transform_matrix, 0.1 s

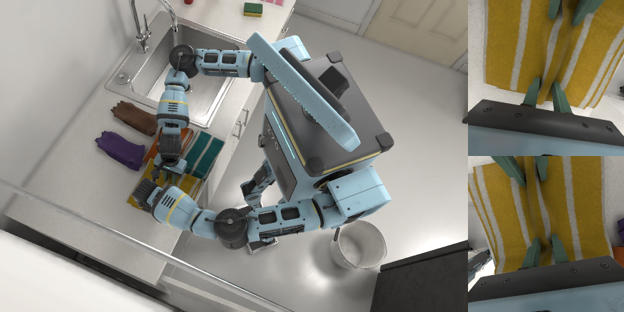R 447 -114 926, 16 19 -97, 77 -64 0, 24. L 523 -25 925, -5 -7 -100, -77 64 -1, 26. Base. Camera 465 394 2173, -21 -38 -90, -94 34 7
right matrix: 0.621 0.768 0.157 0.447 0.744 -0.640 0.192 -0.114 0.248 -0.002 -0.969 0.926; gripper: 0.024
left matrix: -0.639 -0.768 -0.045 0.523 -0.765 0.640 -0.066 -0.025 0.080 -0.007 -0.997 0.925; gripper: 0.026
base: 0.000 0.000 0.000

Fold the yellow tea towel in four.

right matrix: 0.623 0.768 0.150 0.448 0.745 -0.640 0.188 -0.116 0.240 -0.005 -0.971 0.922; gripper: 0.017
left matrix: -0.638 -0.768 -0.053 0.523 -0.765 0.640 -0.070 -0.025 0.088 -0.004 -0.996 0.921; gripper: 0.019
